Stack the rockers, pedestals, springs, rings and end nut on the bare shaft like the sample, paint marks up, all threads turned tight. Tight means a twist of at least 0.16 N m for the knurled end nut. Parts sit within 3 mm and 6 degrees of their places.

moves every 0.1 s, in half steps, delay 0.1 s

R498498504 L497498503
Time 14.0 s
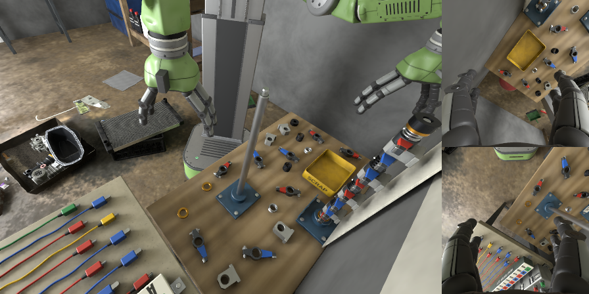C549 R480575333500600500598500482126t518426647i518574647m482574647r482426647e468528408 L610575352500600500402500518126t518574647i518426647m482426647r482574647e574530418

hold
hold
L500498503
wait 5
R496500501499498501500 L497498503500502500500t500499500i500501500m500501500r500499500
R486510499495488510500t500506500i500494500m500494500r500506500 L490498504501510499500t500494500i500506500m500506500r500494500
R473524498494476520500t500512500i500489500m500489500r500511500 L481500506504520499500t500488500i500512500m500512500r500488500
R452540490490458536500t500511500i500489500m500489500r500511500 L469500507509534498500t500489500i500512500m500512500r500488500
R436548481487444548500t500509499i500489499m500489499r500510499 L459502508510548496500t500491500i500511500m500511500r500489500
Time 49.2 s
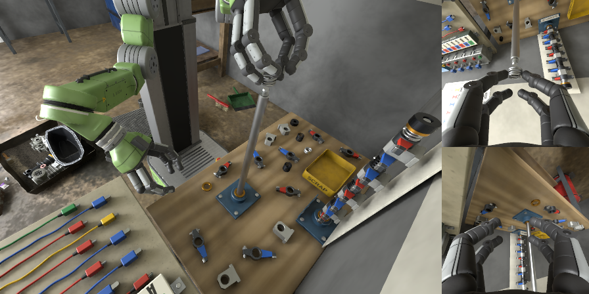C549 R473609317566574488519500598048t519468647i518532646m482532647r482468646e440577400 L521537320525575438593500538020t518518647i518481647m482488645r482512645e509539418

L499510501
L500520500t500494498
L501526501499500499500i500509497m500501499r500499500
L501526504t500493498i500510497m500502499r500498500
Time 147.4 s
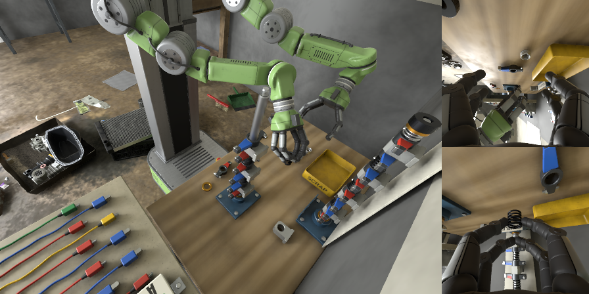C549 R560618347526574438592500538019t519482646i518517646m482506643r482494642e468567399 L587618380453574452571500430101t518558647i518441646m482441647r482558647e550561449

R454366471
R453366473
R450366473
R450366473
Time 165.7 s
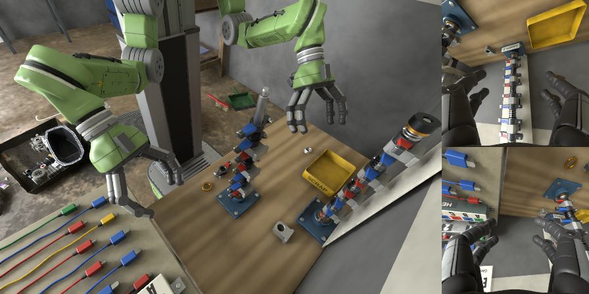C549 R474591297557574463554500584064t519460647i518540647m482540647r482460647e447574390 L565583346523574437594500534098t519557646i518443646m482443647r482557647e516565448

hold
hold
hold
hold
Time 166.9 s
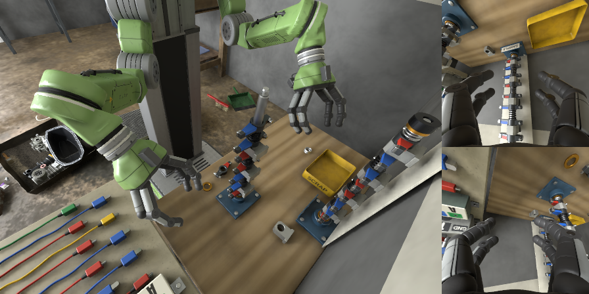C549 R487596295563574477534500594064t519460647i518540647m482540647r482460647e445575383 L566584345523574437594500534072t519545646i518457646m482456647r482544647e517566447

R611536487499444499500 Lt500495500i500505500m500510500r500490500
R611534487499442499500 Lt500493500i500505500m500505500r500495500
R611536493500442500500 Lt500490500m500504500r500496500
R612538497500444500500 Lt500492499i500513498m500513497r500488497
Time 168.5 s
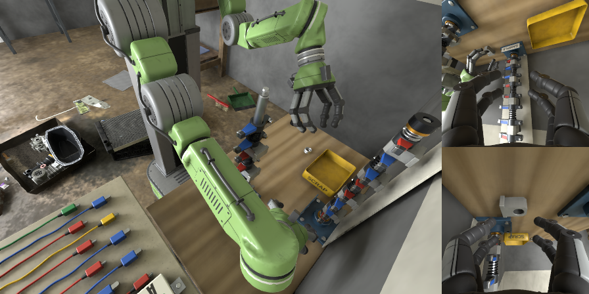C549 R550627299547574548428500570064t519460647i518540647m482540647r482460647e478562331 L566584345523574437594500534048t519532647i518468646m482469646r482532646e516566447

hold
hold
R499498501
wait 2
R497514500t500506500i500494500m500494500r500506500
R497528500t500511500i500489500m500489500r500511500
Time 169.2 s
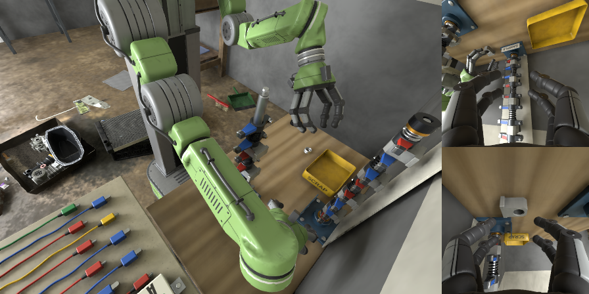C549 R550628299547574548428500570062t519461647i518539647m482539647r482461647e478561330 L566584345523574437594500534048t519532647i518468646m482469646r482532646e516566447

R499532501t500512500i500488500m500488500r500512500
R499524501t500504499i500495499m500495499r500505499
Rt500514496i500479494m500480494r500520494
R497504503t500525491i500464485m500466486r500535486
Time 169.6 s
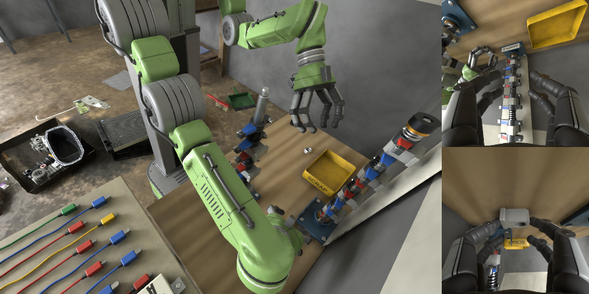C549 R550634299547574548428500570044t519470646i518530647m482528646r482471646e479560329 L566584345523574437594500534048t519532647i518468646m482469646r482532646e516566447

Rt500533486i500456478m500459479r500542479
Rt500530488i500459481m500475488r500525488
Rt500527490i500464485m500489496r500510496
R499496501t500520494i500472491m500498501r500502501
R492482500499498501500t500515497i500479495m500504503r500496503
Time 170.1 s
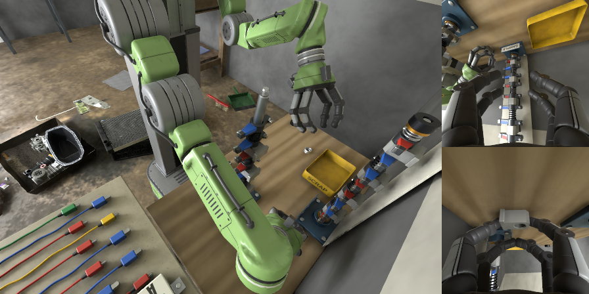C549 R550634299547574548428500570039t519472646i518528646m482505639r482494639e479561329 L566584345523574437594500534048t519532647i518468646m482469646r482532646e516566447

R478468496497496503500t499512498i500484497m500508504r500493504
R448464494493492507500t499509499i500487498m500510504r500490504
R420470493488488511500t500507499i500489498m500510504r500490504
R394476494482482516500t500506499i500491498m500509502r500491502
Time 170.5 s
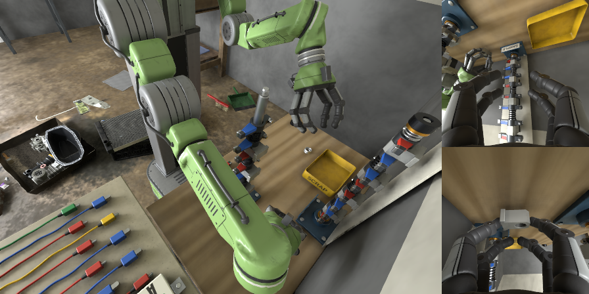C549 R542629297542578546426500567041t518472647i518529647m482514643r482486644e474564333 L566584345523574437594500534048t519532647i518468646m482469646r482532646e516566447

R378484498478478520500t500505499i500492499m500507502r500493502
R372492506475476520500t500504499i500493499m500505501r500495501
R372498518474476519500i500494499m500504501r500496501
R375504536472478520500r500497500
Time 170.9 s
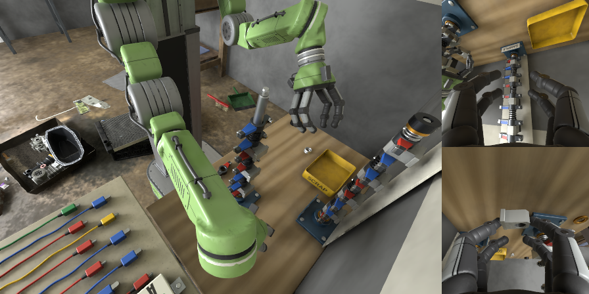C549 R517626297526589537417501556042t518471647i518530647m482522646r482478646e463571344 L566584345523574437594500534048t519532647i518468646m482469646r482532646e517566447

R383508556469478520500t500503499i500495498m500502500r500497500
R399508580471482519500t500504499i500494498r500499500
R421506597472486517500t500506499i500491498m500497500r500503500
R455504613478490515500t500510498i500486497m500492498r500508498
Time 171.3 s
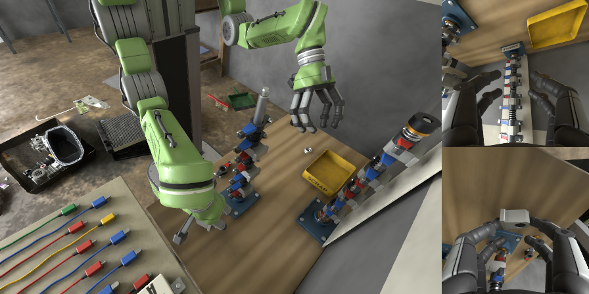C549 R496628306512597521411501545042t518471647i518529647m482524646r482476646e454577362 L565584345523574437594500534048t519532647i518468646m482469646r482532646e517566447

R487500624485496511500t500514496i500481495m500487496r500513496
R522492627494504505500t500512497i500483496m500492497r500508497
R547484625501508501500t500509498i500487497m500499500r500501500e455492539
R568478617506512497500t500507498i499490498m500506502r500494502e470492509
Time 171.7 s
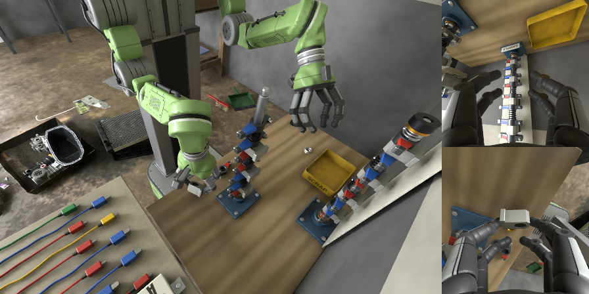C549 R493627333504600508410500544041t518472647i518529647m482513643r482486643e439578385 L566584345523574437594500534048t519532647i518468646m482469646r482532646e517566447

R581476611510516496500t500505499i499492499m500508503r500493503
R589476603513520493500i499493499m500507502r500493502
R594476598516522491500t500504499i499494499m500505501r500495501
R597474593518524487500i499494499m500504501r500496501
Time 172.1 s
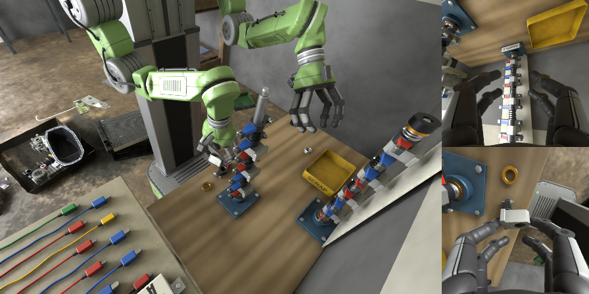C549 R507622353507599511415500553042t518472647i518530647m482520645r482480646e437576383 L566584345523574437594500534048t519532647i518468646m482469646r482532646e517565447

R600474585519528485500t500503499i499494499
R603476573521534481500t500505499i499492499m500499500r500500499
R602480561522538480500t500507499i499490498m500497499r500503499
R591490536522542477500t500508498i499488497m500495498r500505498
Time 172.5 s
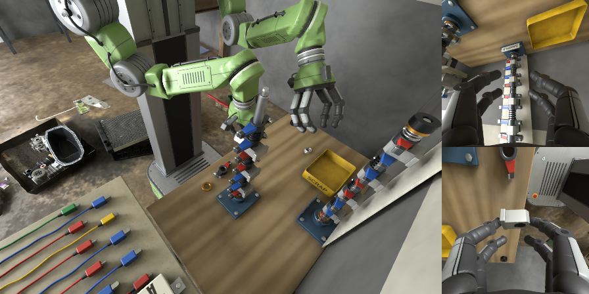C549 R531617372522595521430500571042t518471647i518529647m482523646r482477646e446576378 L566584345523574437594500534048t519532647i518468646m482469646r482532646e517565447

R576500509519546474500i499489497r500504499
R552518471517550471500t500506498i499490498m500499500r500501500
R531530439514552471500t500505499i499492498m500502501r500498501
R508542414511552471500i499493498m500503501r500497501
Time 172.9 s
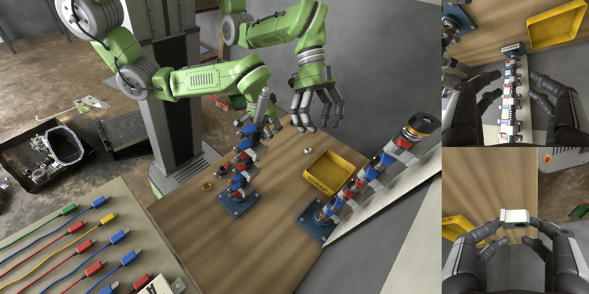C549 R545617373542588523453500588041t518472647i518529647m482519645r482481645e446578378 L566584345523574437594500534048t519532647i518468646m482469646r482532646e517565447

R492550403507550472500i499493499
R484554412502542476500i499493499
R482550427501532483500t500507499i499491499m500499500r500501500
R486544453499522490500i499490498
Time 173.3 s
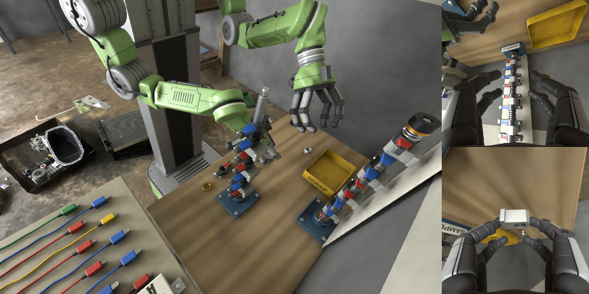C549 R545627354562577511484499599042t519471647i518530647m482522646r482478646e438580382 L566584345523574437594500534048t519532647i518468646m482469646r482532646e517565447

R493536474497512494500i499491498
R498520491497506497500t500505498i499492498m500501500r500499500
Rt500504498i499493498m500502500r500498500
Rt500503499i499494499m500503501r500497501
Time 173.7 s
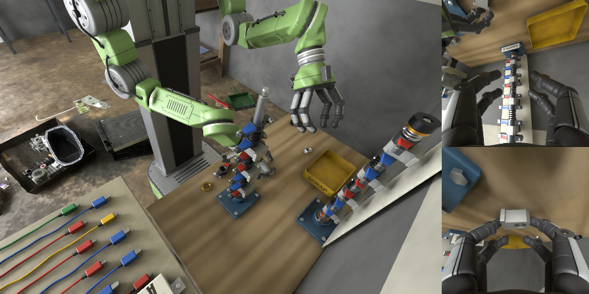C549 R544634347567574504494500600042t519472647i518530647m482521645r482479645e436581384 L566584345523574437594500534048t519532647i518468646m482469646r482532646e517565447

Rt500505499i499492498m500501500r500499500
Rt500509498i499488497m500495499r500505499
Rt500513497i499482496m500489497r500511497
Rt500506499i499491499m500495499r500505499 L509504498
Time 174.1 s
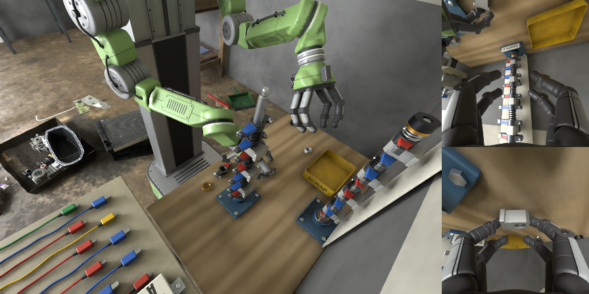C549 R544634347567574504495500600041t519471647i518529647m482520645r482479645e436581384 L566584345523574437594500534048t519532647i518468646m482469646r482532646e517565447

Rt500499500i500501500m500504501r500496501 L523512490499502501500
Rt500498500i500502500m500509502r500491502 L543528479
Rt500498500i500502500 L562546470500498500500
R500490500t500498500i500502500m500506501r500494501 L564568466503500500500
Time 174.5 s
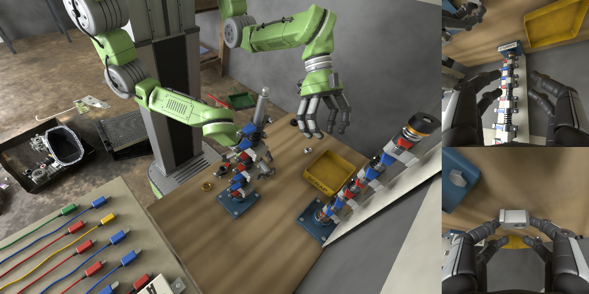C549 R544634347567574503495500600045t519469647i518531647m482523646r482477646e436581384 L574590341522574437594501533048t519532647i518468646m482469646r482532646e520567442

R497472500500504500500t500497500i500503500m500505500r500495500 L548586466503506500500
R486454502500514497500t500492500i500508500m500512501r500488501 L516592477500522500500
R464444509500530497500m500512500r500488500 L483588491500546500500
R443436515500544497500m500510500r500490500 L450576508499560499500
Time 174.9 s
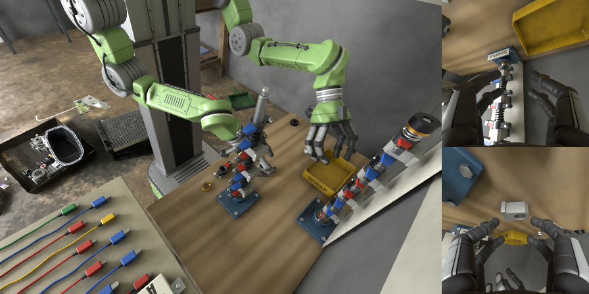C549 R542628347567574499502500600055t519464647i518535647m482531647r482469647e434580385 L580606335514575436597501523048t519532647i518468646m482469646r482532646e524570437

R430432516499556496500t500499500 L419564521499562499500
R423430514497564494500 L394548533499542499500
R420428514497566494500 L375532539499512501500
R420428511497566494500 L378526539499486501500
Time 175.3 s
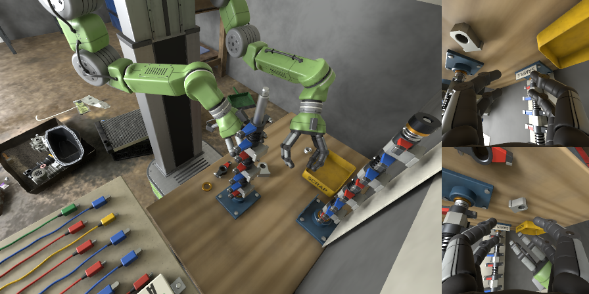C549 R525612350561572468546500589061t519462647i518539647m482538646r482462646e411572386 L558619341492575434599500489048t519532647i518468646m482469646r482532646e518573445

R420430508496568496500e468486421 L395528531499474501500
R419430504497568497500e498502418 L427532518499476501500e483500549
R419430501499566499500e522508433 L463536504499484501500e497500530
R418432494499566501500e534506455 L487530498
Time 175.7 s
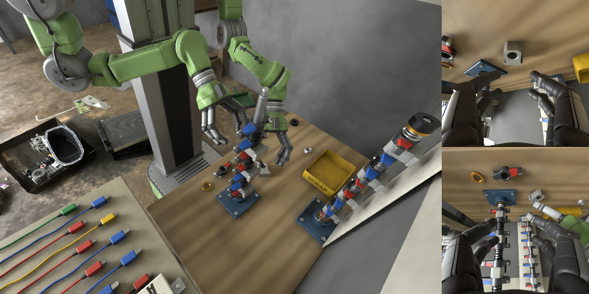C549 R509599350545570445578499563061t519462647i518539647m482538646r482462646e407570374 L542624345502575434600500503048t519532647i518468646m482469646r482532646e513573457

R414434487500566503500e536502477
R416436471501562504500e525490507 L500504500e500498500
R423436452504558504500e513486537 Le500506500
R441444427506552503500e524500570
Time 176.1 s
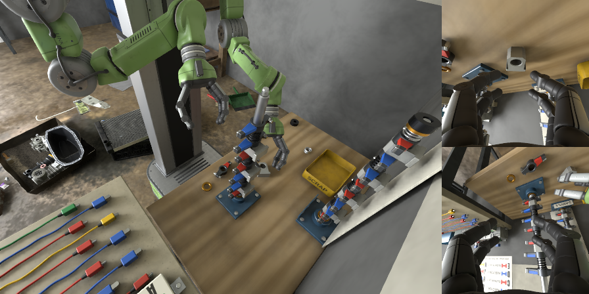C549 R491585345517571432597499524061t519462647i518539647m482538646r482462646e411569368 L542627344503574433600501505048t519532647i518468646m482469646r482532646e513573458

R466456404507544502500e559520587
R489464385507536502500e600528573
R512470372506528503500e632526531
R522478365504520502500
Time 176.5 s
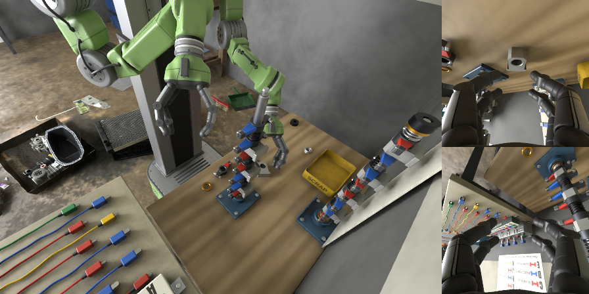C549 R485576322495576435600500492061t519462647i518539647m482538646r482462646e429573384 L542627345503574433600500505048t519532647i518468646m482469646r482532646e513574458

R520484359
R501492360500496500500
R477502366500480500500
R451510379499464499500
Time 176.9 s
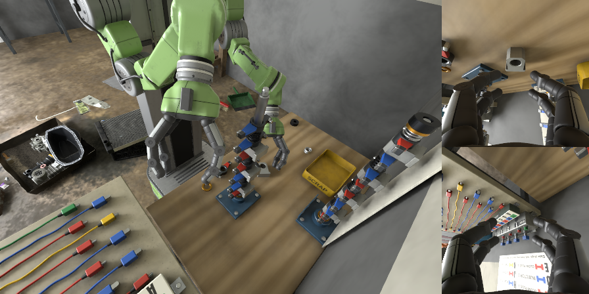C549 R487575296494577437600500491061t519462647i518539647m482538646r482462646e446574378 L542628344503575433600501505048t519532647i518468646m482469646r482532646e513574458

R423518399496452498500
R404524423494446500500
R395526445494442500500 L499498501
R397526462493444498500
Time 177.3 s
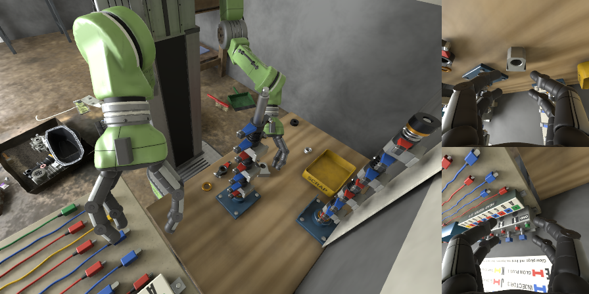C549 R469580276519577439596500530061t519462647i518539647m482538646r482462646e446577375 L542627344503574433600501505048t519532647i518468646m482469646r482532646e513574458

R405522474493452498500
R426516484494464500500
R449510492497474500500
R470506497497484500500
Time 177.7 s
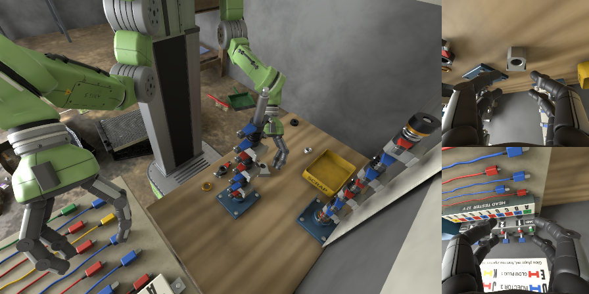C549 R455584272536575444584500554061t519462647i518539647m482538646r482462646e444578372 L542627344503575433600501505048t519532647i518468646m482469646r482532646e513574458

R486502499
hold
R500498503
hold
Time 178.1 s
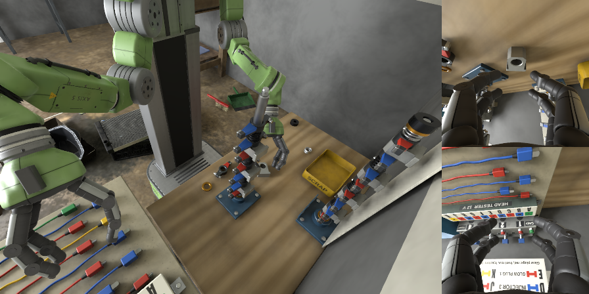C549 R452584271539574445581500558061t519462647i518539647m482538646r482462646e443578370 L542627344503575433600500505048t519532647i518468646m482469646r482532646e513574458

Rt500498500i500501500m500502501r500498501
Rt500491502i500509502m500510503r500491503
Rt500480503i500521502m500522503r500478503
Rt500471500i500530500m500529500r500471500
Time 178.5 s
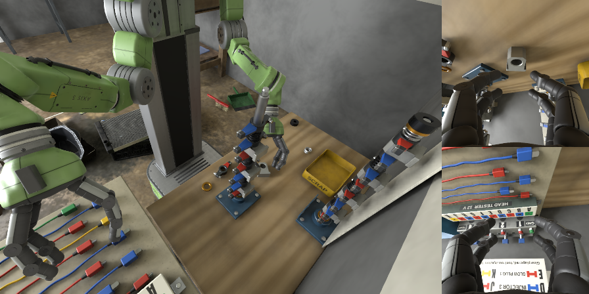C549 R452584271539574445582500558072t519456648i518544648m482544648r482456648e443578370 L542627344503575433600500505048t519532647i518468646m482469646r482532646e513574458

Rt500475497i500526497m500526497r500474497
Ri500516497
Rt500493498m500507498r500493498
hold
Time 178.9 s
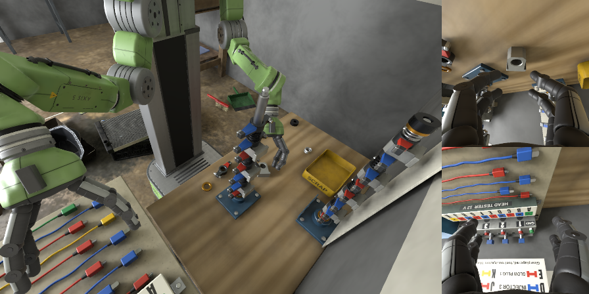C549 R452584271539574445582500558126t519427646i518573647m482573647r482427647e443578370 L542627344503575433600500505048t519532647i518468646m482469646r482532646e513574458

Rt500499500
hold
Rt500504500i500498500m500498500r500502500 Lt500498500i500501500m500501500r500499500
Rt500510500i500492500m500492500r500508500 L500512503499498499500t500492500i500507500m500507500r500493500
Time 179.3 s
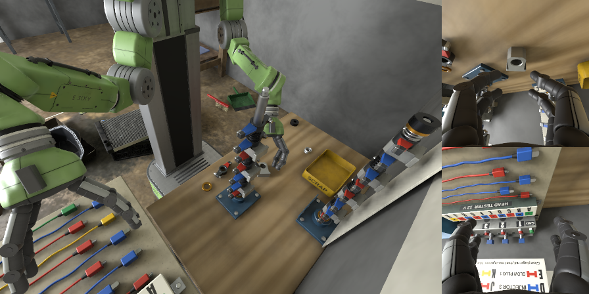C549 R452584271539574445582500558126t519426646i518574647m482574646r482426646e443578370 L542627344503575433600500505048t519532647i518468646m482469646r482532646e513574458

R500500503501500499500t500513500i500488500m500488500r500512500 L501528504t500488500i500512500m500512500r500488500
Rt500511500i500489500m500488500r500512500 L501532504t500488500i500512500m500512500r500489500
Rt500507500i500489500m500489500r500511500 L503524503t500494500i500505500m500505500r500496500
R500498500t500505500i500489500m500489500r500511500 L500516503t500500499i500499500m500504500r500496500
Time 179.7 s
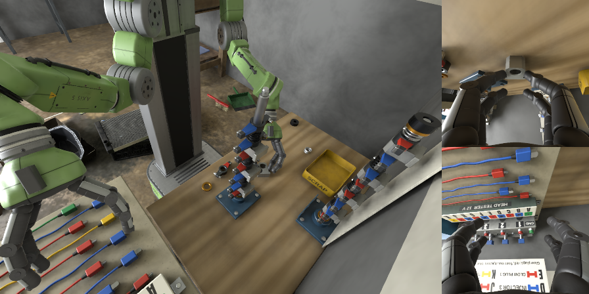C549 R452584272539574446582499558102t519441647i518560647m482559647r482441647e443578370 L542633345504574433600500506027t519521647i518477647m482480646r482521646e513575458

Rt500504500i500489500m500488500r500512500 L500508503t500490496i500514495m500512496r500488496
Rt500505500i500489500m500489500r500511500 Lt500479491i500529487m500526488r500473488
Rt500507500i500489496m500488495r500512495 Lt500472487i500539480m500534481r500466481
Rt500508500i500488492m500488491r500512491 Lt500475488i500536482m500522487r500478488
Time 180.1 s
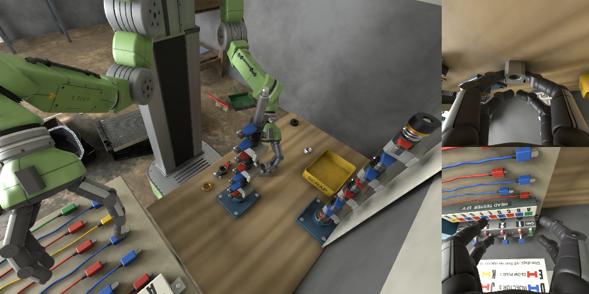C549 R453584271539574446582499558082t519447647i518546646m482545646r482455646e443578370 L542634345504574433600500506024t519518646i518479646m482495640r482506640e513575458

Rt500509500i500488486m500488485r500512485 Lt500477490i500533485m500515493r500485493
Rt500509496i500488487m500489488r500511488 L500484500500498500500t500481493i500528489m500510496r500490496
Rt500509492i500489492m500490493r500510493 L500464500500496500500t500483493i500525490m500508497r500492497
Rt500509489i500490497m500490498r500510498 L500434497500492500500t500485495i500523492m500505498r500495498
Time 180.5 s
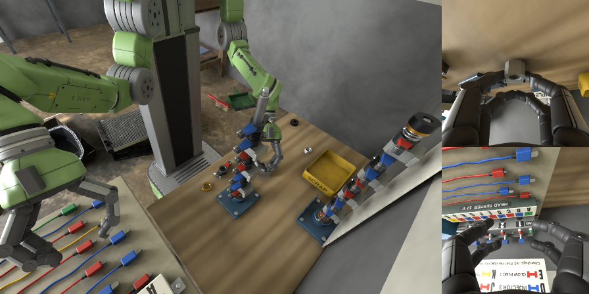C549 R453584271539574446582499558054t519460643i518530631m482530631r482470631e443578370 L542631345505574433600500507024t519518646i518479646m482495641r482506641e513574458

Rt500512487i500494499m500494499r500506499 L499410496500488500500t500488496i500519494m500502500r500498500
Rt500510491i500494499m500495499r500505499 L498386491500482500500t500489497i500517495m500500501r500500501
Rt500508496m500497500r500503500 L496370487500478500500t500491497i500514496m500498501r500502501
Rt500506499i500498500m500498500r500502500 L496360484499474499500t500493498i500511497m500496501r500505501
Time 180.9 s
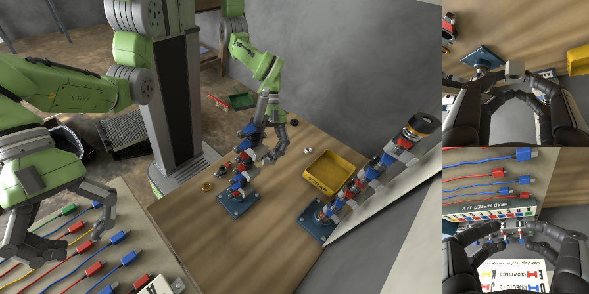C549 R452584271539574446582499558034t519472631i518522630m482523630r482477630e443578370 L542609343513574434598500519025t519519647i518478647m482493643r482508643e514570458

Rt500505500 L496360484500474500500t500494498i500508498m500494502r500506502
Rt500505500i500499500 L495360483500474500500t500495498i500507498m500493502r500507502
Rt500505499i500495498m500495498r500505498 L492358480500474500500t500496499i500506499m500494502
Rt500499500i500499500m500499500r500501500 L487358480500476500500t500495499i500507498m500497501
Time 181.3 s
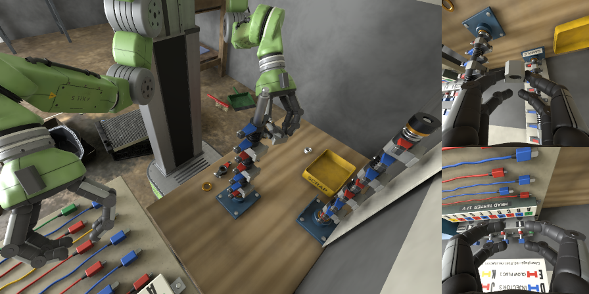C549 R453584271539574446582499558027t519478631i518521630m482522631r482478631e443578370 L541584340524574437594500535026t519520647i518478647m482487645r482514645e516566452

Rt500499500i500501500m500501500r500499500 L482360478500476500500t500492497i500511496m500503499r500498499
Rt500499500m500502501r500498501 L481360474500476500500t500491497i500514496m500506498r500495499e500458394
Rt500501500 L480362469500476500500i500513496m500505498e492462374
L473374462500476500500i500512496m500502499e481454370
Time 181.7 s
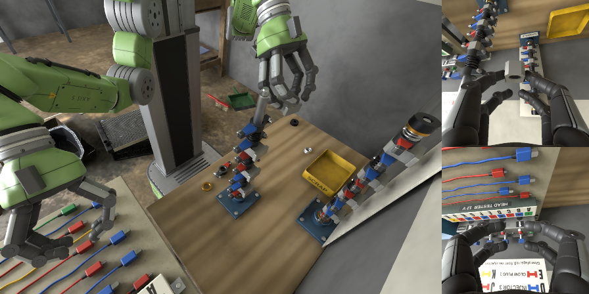C549 R452584271539574445582499558027t519478630i518521630m482521630r482479630e443578369 L538552334535574442585500552025t519519647i518478647m482490644r482511644e517556428

L464390455500476500500t500493498i500511497m500499500r500501500e472438381
L450420448500478500500t500494498i500509498m500497501r500503501
L438454445500482500500t500495498i500507498m500495501r500505501
L445480455500488500500m500496501
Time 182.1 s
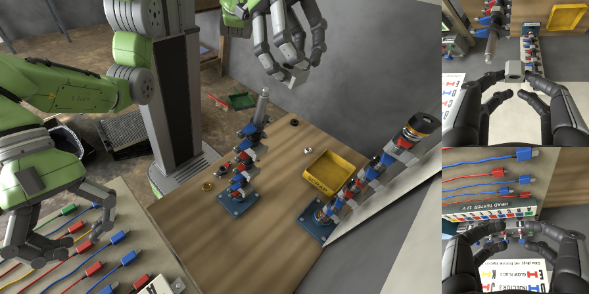C549 R452585271539574446582499558027t519478630i518521630m482521631r482479631e443577370 L528535323544574450576499565026t519520647i518478647m482488644r482513645e511544408

L462492470499494501500i500508497m500498500r500501500
L481500488t500492498i500513496m500504499r500496499
Lt500488496i500518494m500509497r500491497
L500498503t500486495i500521493m500512496r500489496
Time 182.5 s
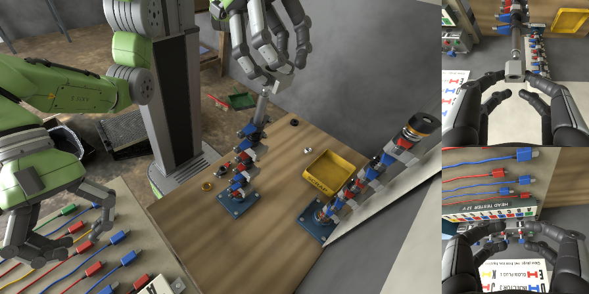C549 R452584271539574446582499558027t519478630i518521630m482521631r482479631e443577370 L523535319545574451574500567025t519519647i518478647m482489643r482511644e508541404

Lt500488496i500518494m500506498r500494498
Lt500491497i500513496m500498501r500502501
L498508504494500497500t500493498i500509497m500494502r500506502
L498516507489500491500t500495498i500507498m500493503r500507502
